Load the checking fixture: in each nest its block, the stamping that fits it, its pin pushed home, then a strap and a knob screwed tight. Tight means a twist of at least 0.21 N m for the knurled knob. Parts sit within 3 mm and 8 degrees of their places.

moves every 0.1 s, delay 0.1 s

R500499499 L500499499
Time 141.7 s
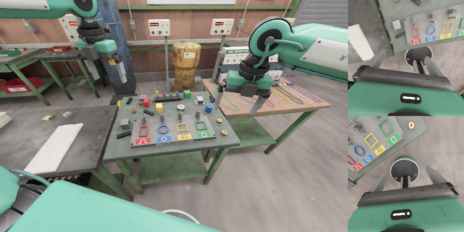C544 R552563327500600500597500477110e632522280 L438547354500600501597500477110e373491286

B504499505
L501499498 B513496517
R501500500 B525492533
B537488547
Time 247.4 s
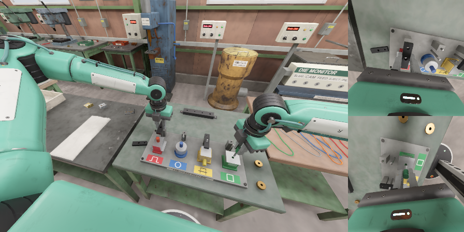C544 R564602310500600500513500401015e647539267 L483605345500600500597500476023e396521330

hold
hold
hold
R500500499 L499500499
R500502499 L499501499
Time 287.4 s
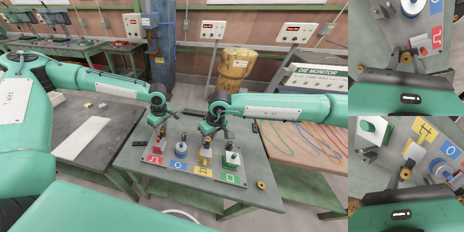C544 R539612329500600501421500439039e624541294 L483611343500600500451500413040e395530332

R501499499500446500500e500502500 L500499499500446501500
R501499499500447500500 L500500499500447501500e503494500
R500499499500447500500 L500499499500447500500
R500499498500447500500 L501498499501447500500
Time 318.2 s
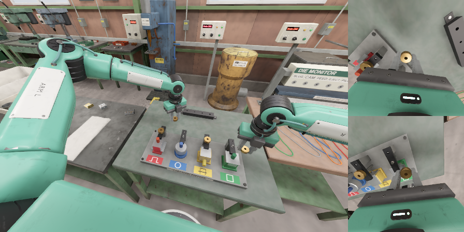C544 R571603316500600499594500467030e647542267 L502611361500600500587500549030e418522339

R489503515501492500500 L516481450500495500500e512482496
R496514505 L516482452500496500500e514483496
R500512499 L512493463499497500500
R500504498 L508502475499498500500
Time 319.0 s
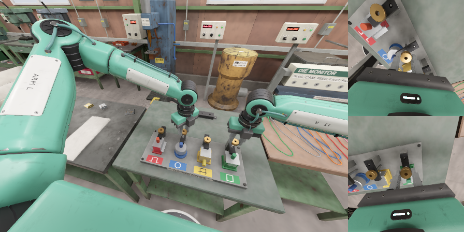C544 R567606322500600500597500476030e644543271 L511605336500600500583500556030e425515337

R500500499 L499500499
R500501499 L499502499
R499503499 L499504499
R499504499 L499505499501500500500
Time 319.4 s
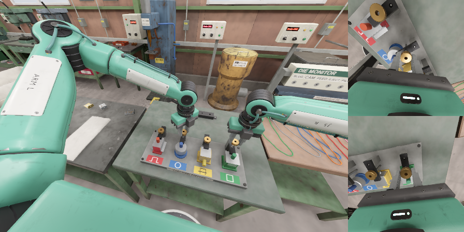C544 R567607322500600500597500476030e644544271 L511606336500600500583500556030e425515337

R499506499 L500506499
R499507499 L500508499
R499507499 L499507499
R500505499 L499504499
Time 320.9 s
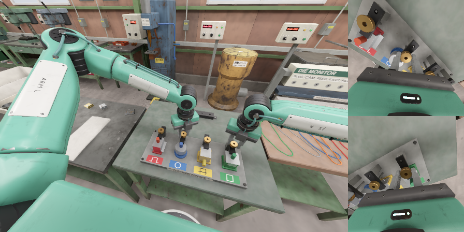C544 R567611322500600500577500436030e644546272 L511610337500600501599500514030e425521340

R499501499500551500500e499499501 L499502499500552500500
R499501499500551500500 L499502499500552500500
R499501499500551500500 L499502499500552500500e499510503
R499501499500551500500 L499502499500551500500
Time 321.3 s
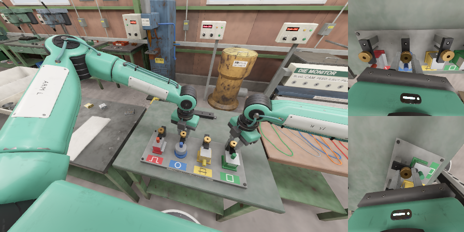C544 R567610322500600500511500401030e644545272 L511610337500600501580501441030e423524341

R499501500500551500500 L500502499500551500500
R499501500500551500500e499499501 L499502499500552500500e500509502
R499501500500551500500 L499502499500552500500
R499501500500551500500 L499502499500552500500
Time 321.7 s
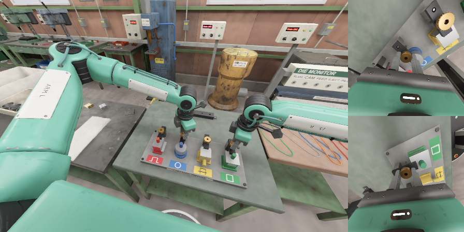C544 R567611322500600500438500421030e644545272 L511610337500600501516501401030e422528341

R500501500500552500500e499499501 L499502499500552500500e500508502
R500501500500552500500 L499502499500552501500
R500501500500551500500 L499502499500552501500
R500501500499551500500e499499501 L499502499500551500500e500509502
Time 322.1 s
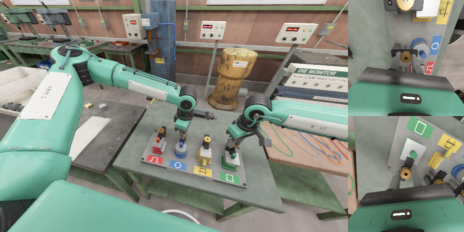C544 R567611322500600500401500487030e645544272 L511610337500600501442501419030e422531342

R500501500499551500500 L499502499500551500500
R500501500500551500500 L499502499500552500500e500506501
R500501500500551500500 L499502499500552501500
R500501499500551500500 L499502499500552501500
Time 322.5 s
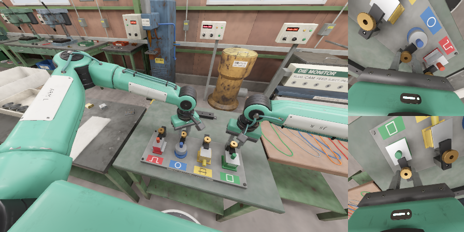C544 R567611322500600500420500560030e645544272 L511610337500600501401500483030e421533343

R500501499500551499500e499498501 L499502499500552500500e500506501
R500501499500551499500 L499502499500552500500
R500501499500550500500 L499502500500551501500
R500501499499543500500e499499502 L499502500500551501500e501505501
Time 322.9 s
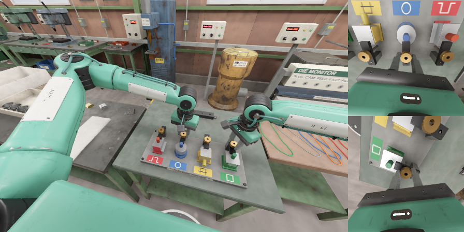C544 R567611322500600500475500597030e644543272 L511610337500600501413500549030e421535343

R500501499499533500510 L499501500500550500500
R500501499500518500509 L500501500500543500500
R499500500500504500500 L500502500500534501510
R499499499500487500500 L500502499500519500500
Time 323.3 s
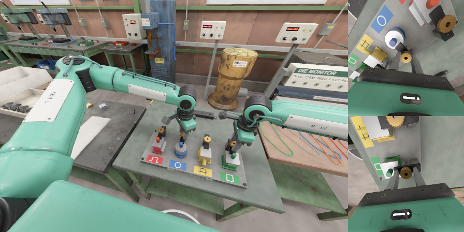C544 R567611322500600500524500597039e644543272 L511610337500600501473499596031e420537343

R500499499500473500500 L500501499500504500500
R500499499500460500500e500501502 L499499499500488500500e501495499
R499499499500451500500 L499499499500473500500
R499499499500447500500 L499499499500460500500
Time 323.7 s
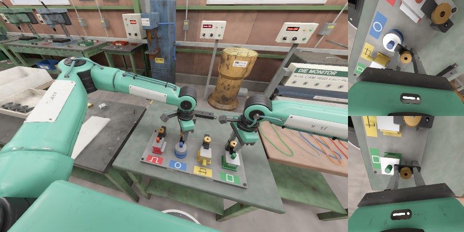C544 R567611322500600500477500597039e644544271 L511611336500600501470499595040e420537343

R499500499501447500500e499500501 L499499499500451500500
R499499500501447500500 L499499499501447500500e503494499
R500499499500446500500 L499499499501446500500
R500499499500446500500 L500499499500446500500
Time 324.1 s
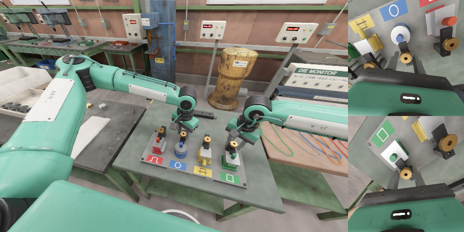C544 R567611322500600500414500551039e644544271 L511610336500600501413499550040e421534342

R499499499501447500500 L500500499500447500500e502496500
R499499499501447500500 L499500499500447500500
R499499499500446500500e499500501 L499499499500447500500e502493499
R499500499500446500500 L499499499500446500500
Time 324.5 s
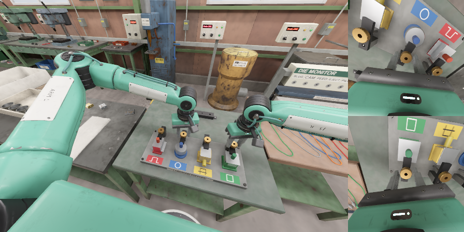C544 R567611322500600500404500472039e644545272 L511611336500600500404500472040e421532342

R499499499500447500500 L500499499501446500500
R500499499500447500500e500501500 L499500499500447500500e502496500
R500499500500447501500 L499499500500447500500
R499499499500447501500 L499499500500446500500e503494499
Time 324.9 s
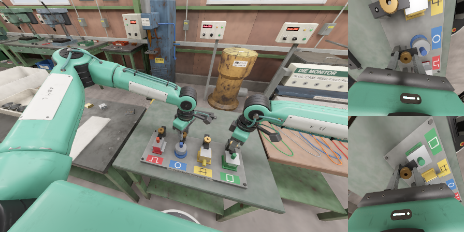C544 R567611322500600500454500411039e644545271 L511611336500600500454500411040e422530342

R499500499500446500500 L500499499500446500500
R500500499501446500500e499500501 L499499499500447500500e503495499
R499499499501447500500 L499500499500447500500
R499498499500447500500 L500499499501447500500e505491498
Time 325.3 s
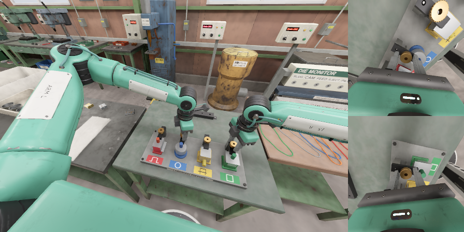C544 R567612322500600500532500405039e645546271 L511611336500600500533500406040e423527341

R499499499500446500500 L500499499501446500500
R500499499500446500500e498500502 L499499499500446500500
R500499499500447500500 L499499499500447499500
R499499499500447500500 L499499499500447500500e504491498
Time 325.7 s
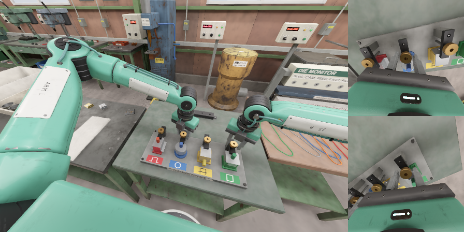C544 R567611322500600500586500450039e644546271 L511610336500600501587501450040e424524340

R499500499500447500500 L499500499500447500500
R500499499501446500500e499500501 L500499499500446500500e504491498
R499499500501448500500 L499500499500446500500
R499499499500456500500 L499499499501447500500e505490497
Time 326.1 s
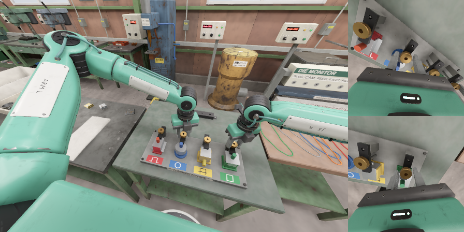C544 R567611322500600500596500528039e645546271 L511611336500600500596500529040e425520339

R499499499500466500487 L499499499501448500500
R500499499500481500500 L499499499500456500500e504491497
R499499499500493500500 L499499499500466499500
L500499499500481499500
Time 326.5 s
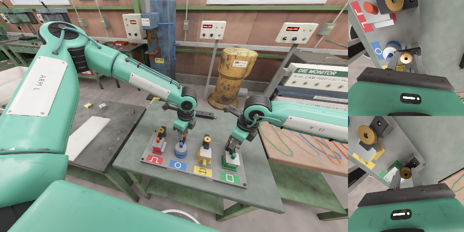C544 R567611322500600500570500572030e645547271 L511611336500600501545500589040e427515337

L500499499500494500500
hold
hold
R499499499500514500500 L499500499500500500486
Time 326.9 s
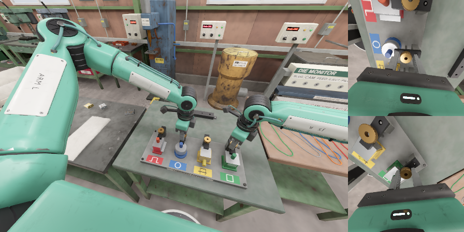C544 R567611322500600500569500572030e645547271 L511610336500600500535500594040e428514337

R499499499500529500500 L499500499500502500500
R499499499500541500500e499497501 L499499499500514500500
R499499499500549500500 L499499499500527500500
R499499499500553500500 L499499499500540500500e497510504
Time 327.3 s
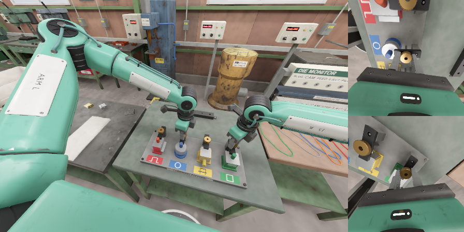C544 R567611322500600500595500532030e645546271 L511611336500600501548500588031e427516338

R499499499499553500500 L499499499500549500500
R499499499499553500500 L499499499500552500500e496512504
R499499499500554500500 L499499499500553500500
R499499499500554500500e499498502 L499499499500554500500e497510503
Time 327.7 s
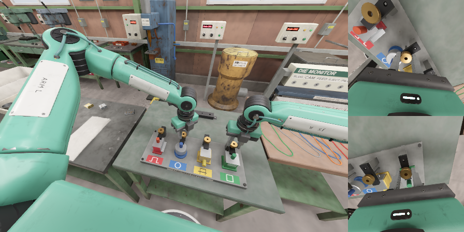C544 R567611322500600500589500454030e645546271 L511611336500600501594500533031e425521339

R499499499499553500500 L499499499500554500500
R499499499500553500500 L499499499500553500500e496511503
R499499499499554499500 L499499499499553500500
R499499499499554500500e498498502 L499499499500553500500e499509502
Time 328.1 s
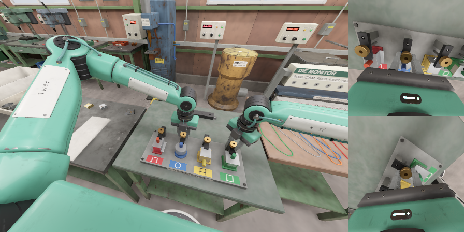C544 R567611322500600500527500404030e644546271 L511611336500600501589501454031e423525341

R499500499500553500500 L499499499500553500500
R499500499500553500500 L499499499500554500500e499508502
R499500499499554500500 L499499499500554500500
R499500499499554500500 L499499499500553500500e499508502
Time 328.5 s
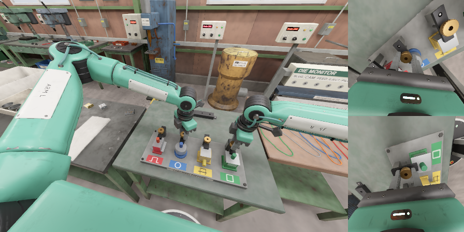C544 R567611322500600500458500409030e645545271 L511611336500600501538501407031e423527341

R499500499499554500500 L499499499500553500500
R499500499500553500500e499498501 L499499499500554500500e500506501
R499500499500553500500 L499499499500554500500
R499500499499554500500 L499499499500553500500
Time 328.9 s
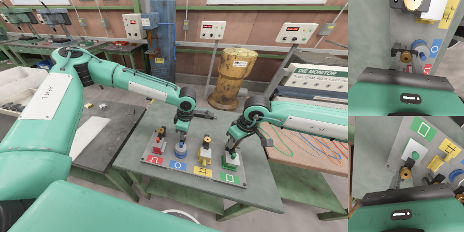C544 R567611322500600500403500478030e644544271 L511611336500600501450501414031e421531342

R499500499499554500500 L499499499500553501500e500507502
R499500499500554500500 L499499499500553501500
R499500499500551500500e499498501 L499499499500551500500e500505501
R499500499500538500500 L499499499500539500500
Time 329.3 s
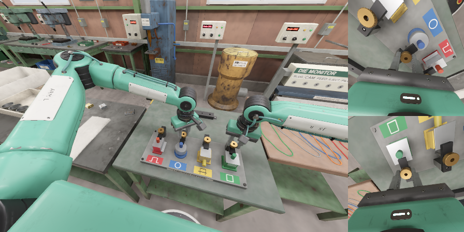C544 R567612322500600500417500556030e644544271 L511611336500600501403500476031e421534342

R499500499500525500500 L499499499500525500500
R499500499500519500500 L499499499500519500500
R499500499500518500500 L499499499500518500500
R499500499499517500500 L499499499500517500500
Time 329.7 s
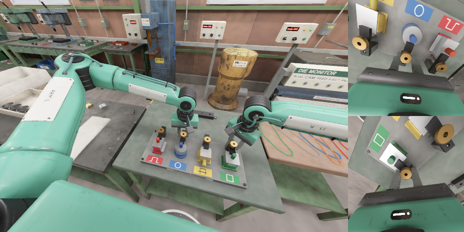C544 R567611322500600500442500581030e644544271 L511611336500600501401500512031e421535342

R499500499500520500500 L499499499500520500500e502500500
R499500499500533500500 L499499499500533500500
R499500499499544500500e497497503 L499499499500546501500
R499500499499543500500 L499499499500552501500
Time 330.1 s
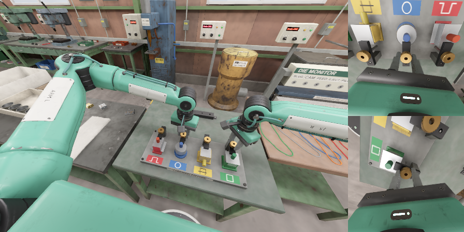C544 R567611322500600500484500599030e644543271 L511611336500600501416500555031e420536343

R499500499500534500510 L499499499500551500500e499505501
R499500499500519500500 L499499499500544500500
R499500499499504500500 L499499499500534500510
R499499499499487500500 L499499499500519500500
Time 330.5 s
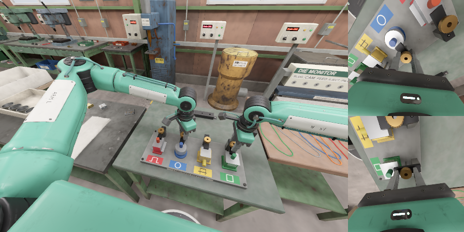C544 R567612322500600500525500597040e644543272 L511611336500600501472499596033e420538343

R499498499500473500500 L499500499500504500500
R500499499501460500500 L500500499500488500500e502497500
R500499500501451500500 L500499500500473500500
R500499499500447500500e498499502 L499498499500460500500
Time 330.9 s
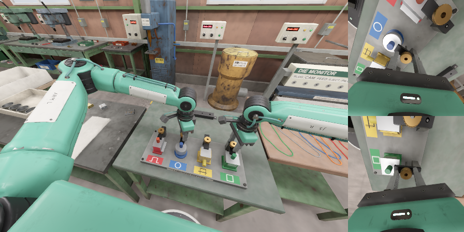C544 R567612322500600500478500598040e644544271 L511611336500600501469499595041e420537343

R499499499500447500500 L499499499500451500500e502495499
R499499500500447500500 L499500499500447500500
R499499499500446500500 L500499499501446500500
R500499499501446500500e500501501 L500499499501447500500e502496500
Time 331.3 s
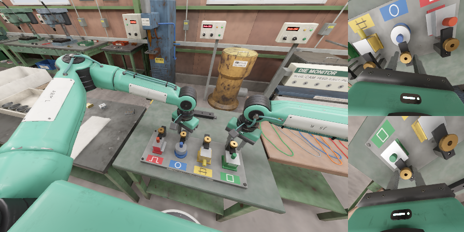C544 R567611322500600500420500560040e644544272 L511611336500600500419500558041e421535343

R500499499501447500500 L499499499500447500500
R499499499500447500500 L499499499500446500500e502494499
R499499499500447500500 L499500499500446500500
R499499499500446501500e499500501 L500499499500447500500
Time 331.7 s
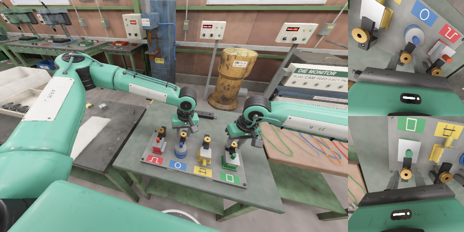C544 R567612322500600500401500483040e644545272 L511611336500600501402500481041e421533342

R499499499500446501500 L499499499500447500500
R499499499501447500500 L499499499501446500500e503494499
R500499499501447500500 L499500499500446500500
R500499499500447500500e499501501 L499499499500447500500e502494499
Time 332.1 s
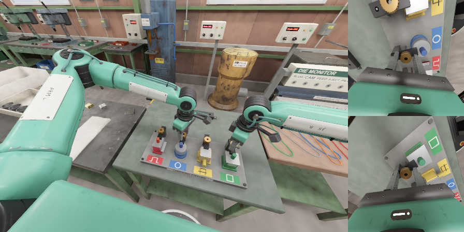C544 R567612322500600500444500417040e644545272 L511611336500600501447501416041e422531342

R499500500500447500500 L499499500500447500500
R499499500500446500500 L500499499500447500500e504493499
R499499499500446500500 L499500499500447500500
R500499499500447500500e499499501 L500499499501446500500
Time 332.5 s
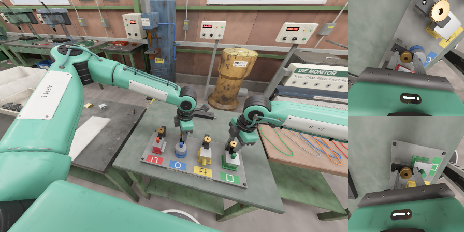C544 R567612322500600500522500402040e644546272 L511611336500600500524500403041e423528341

R500499499500447500500 L499499499501446500500
R499499499500446500500 L499499499500447500500e502493499
R499500499500446500500 L499499499500447499500
R499499499500447500500 L500499499500446500500e504491498
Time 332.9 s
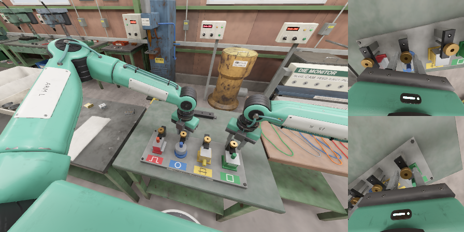C544 R567612322500600500591500458040e644546272 L511611336500600501591501460041e424524340

R499499499500447500500 L499500499500446500500
R500499499500446501500e500500500 L500499500500447500500e504491498
R500499499500448501500 L499499499500447500500
R499499499501456500500 L499499499501447500500
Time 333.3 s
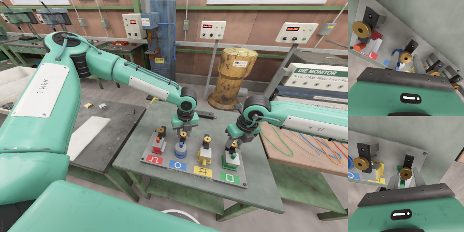C544 R567612322499600499593501537040e645547271 L511611337500600500592500539041e426520339

R499499499501466500487 L499500499501448500500e505491497
R499499499500481500500 L499499499500455500500
L500499499500466499500
L499499499500481499500
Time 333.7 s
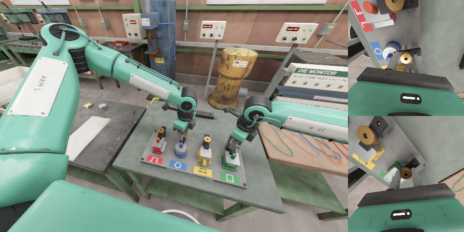C544 R567612322499600500571500571030e645547271 L511611336499600501549500587041e427517338

R499499499500500500496 L499499499
hold
hold
R499499499500514500500 L499499499500500500486
